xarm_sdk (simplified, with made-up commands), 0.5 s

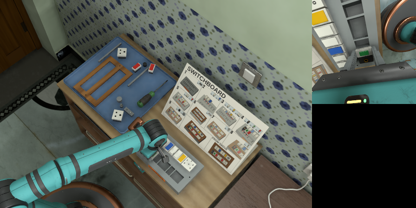R 465 -178 54, 0 1 -100, -99 16 0, 44. Camera 33 -493 1500, 39 27 -88, 58 -82 0
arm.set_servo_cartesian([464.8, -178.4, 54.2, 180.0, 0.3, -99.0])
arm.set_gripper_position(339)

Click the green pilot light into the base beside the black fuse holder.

arm.set_servo_cartesian([464.7, -177.9, 55.0, 179.9, 0.3, -99.0])
arm.set_gripper_position(430)
